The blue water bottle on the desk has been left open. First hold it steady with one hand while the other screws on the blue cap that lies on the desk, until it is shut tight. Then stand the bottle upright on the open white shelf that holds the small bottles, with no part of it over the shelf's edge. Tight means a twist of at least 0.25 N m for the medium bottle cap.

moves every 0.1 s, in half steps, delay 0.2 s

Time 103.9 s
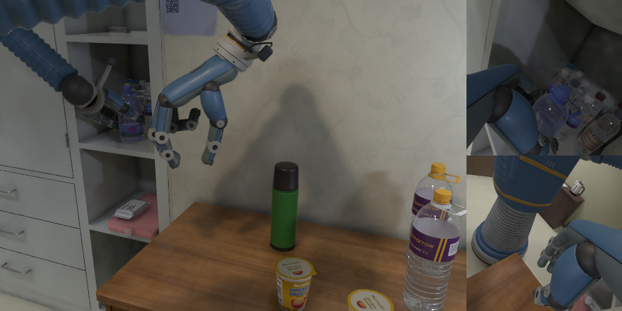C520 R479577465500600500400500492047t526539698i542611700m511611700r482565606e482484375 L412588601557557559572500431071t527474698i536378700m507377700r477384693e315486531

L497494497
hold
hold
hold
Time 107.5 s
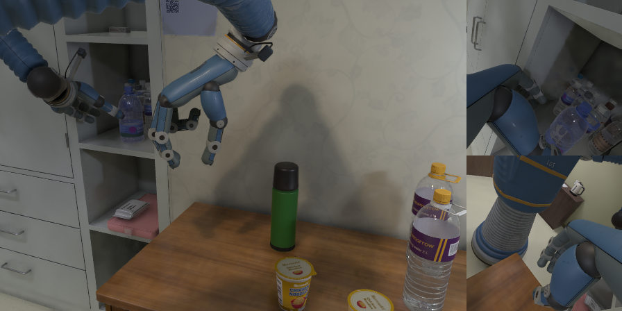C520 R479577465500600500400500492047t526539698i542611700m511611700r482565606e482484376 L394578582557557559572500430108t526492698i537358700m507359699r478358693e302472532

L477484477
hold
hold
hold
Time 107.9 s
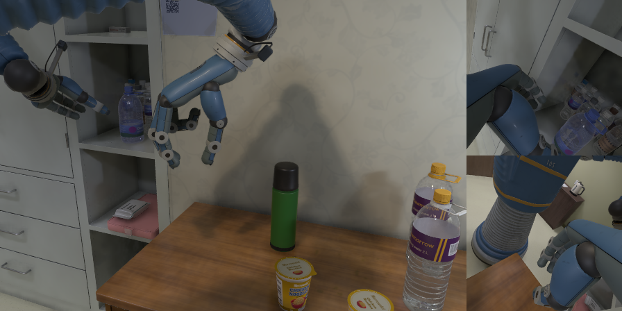C520 R478577465500600500400500492047t526539698i542611700m511611700r482565606e482484376 L388575576557557559572500430108t526492698i537358700m507359699r478358693e299469531

hold
hold
hold
hold
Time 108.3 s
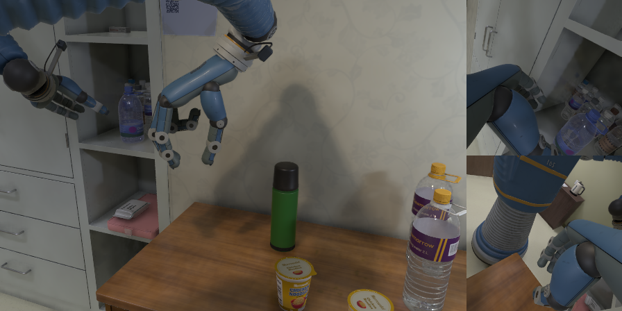C520 R478577465500600500400500492047t526539698i542611700m511611700r482565606e482484376 L388575576557557559572500431108t526492698i537358700m507359699r478358693e299469531

hold
hold
hold
hold
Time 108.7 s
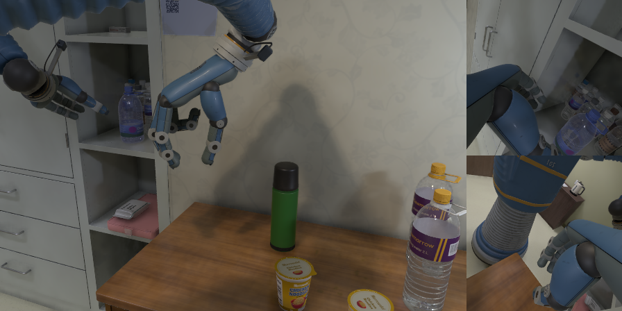C520 R478577465500600500400500492047t526539698i542611700m511611700r482565606e482484376 L388575576557557559572500431108t526492698i537358700m507359699r478358693e299469531

hold
hold
hold
hold
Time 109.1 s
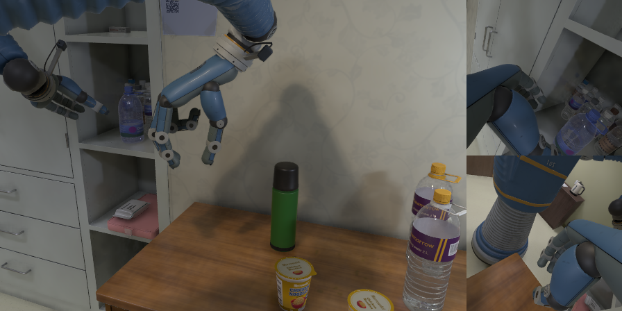C520 R478577465500600500400500492047t526539698i542611700m511611700r482565606e482484376 L388575576557557559572500431108t526492698i537358700m507359699r478358693e299469531

hold
hold
hold
hold
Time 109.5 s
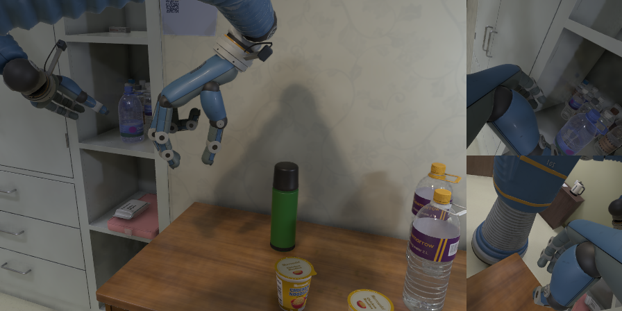C520 R478577465500600500400500492047t526539698i542611700m511611700r482565606e482484376 L388575576557557559572500431108t526492698i537358700m507359699r478358693e299469531

done
